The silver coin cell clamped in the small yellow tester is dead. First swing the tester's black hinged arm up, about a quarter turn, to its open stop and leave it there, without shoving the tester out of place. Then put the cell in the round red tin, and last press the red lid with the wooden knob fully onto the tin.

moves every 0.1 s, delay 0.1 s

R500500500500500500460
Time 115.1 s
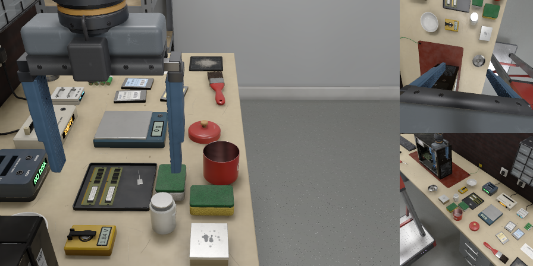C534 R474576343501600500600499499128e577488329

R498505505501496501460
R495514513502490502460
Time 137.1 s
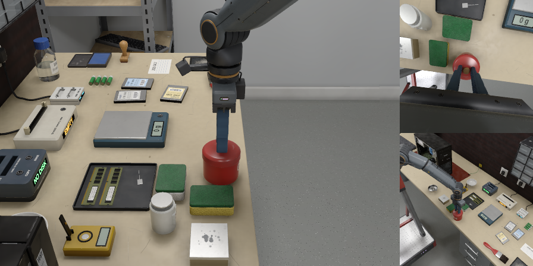C534 R509640441500600500501500600027e566508377

R500488500
R500475500
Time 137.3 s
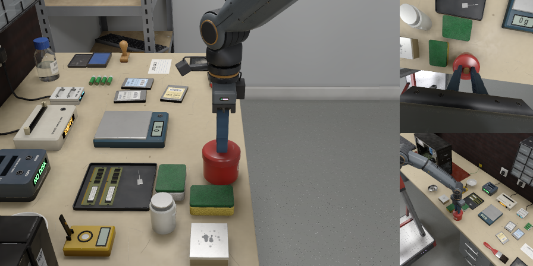C534 R509639441500600500501500600027e567507376

R500466500
R500462500
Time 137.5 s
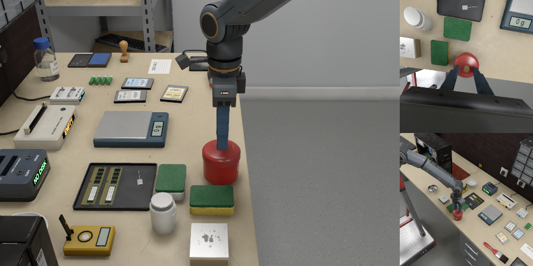C534 R509632441500600500501500600045e569504373

R500464500
R500469499499500500500
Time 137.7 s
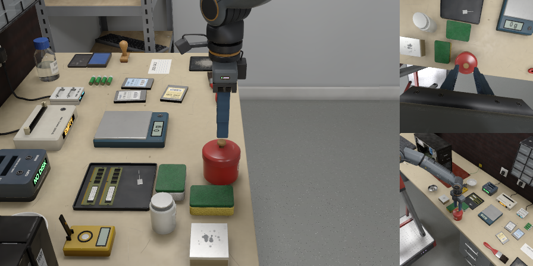C534 R509624441500600501501499600045e571502371

R500476500
R501487500
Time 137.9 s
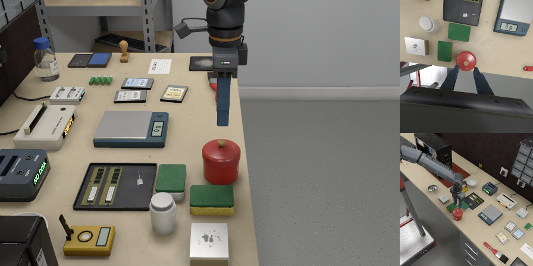C534 R509619441500600500501500600045e572501370

hold
hold
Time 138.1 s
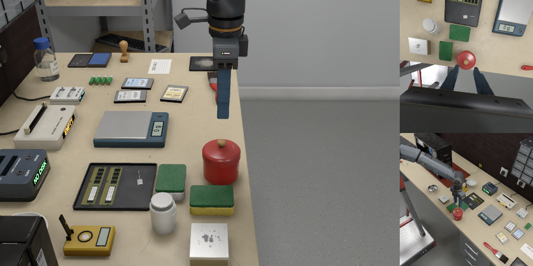C534 R509615441500600500501500600045e573500369

hold
hold
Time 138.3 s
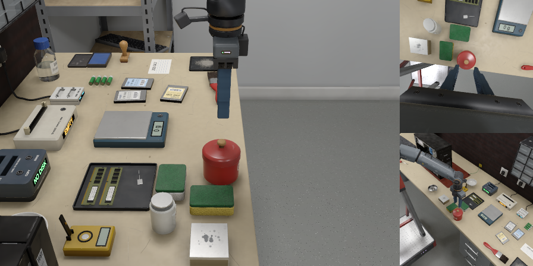C534 R509615441500600500501500600045e573500369

hold
hold
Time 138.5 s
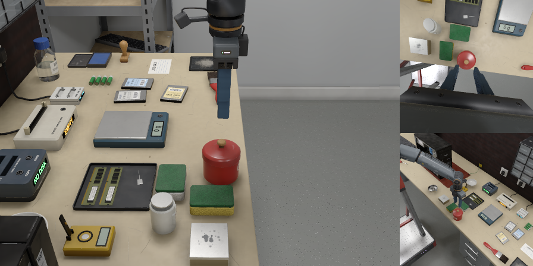C534 R509615441500600500501500600045e573500369

hold
hold
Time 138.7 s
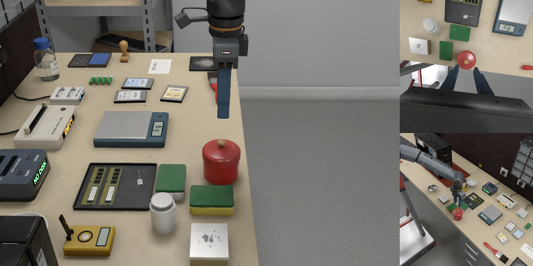C534 R509615441500600500501500600045e573500369

hold
hold
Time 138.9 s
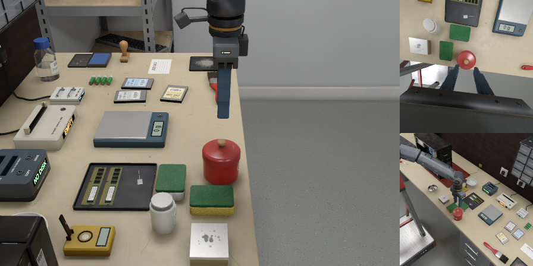C534 R509615441500600500501500600045e573500369

done
